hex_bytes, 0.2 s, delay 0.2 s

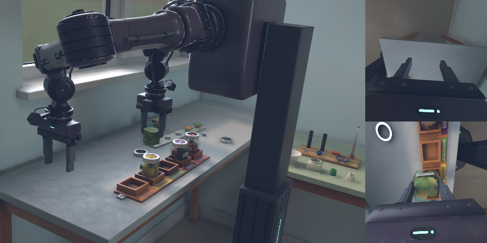R -60 437 1283, 0 100 0, 87 0 -49, 56. L -287 454 1007, 0 100 0, -87 0 50, 68. Base. Camera 1421, 3 29 96, 100 -9 0

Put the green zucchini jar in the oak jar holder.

8C284C982800800800971807801803800800800628800800800
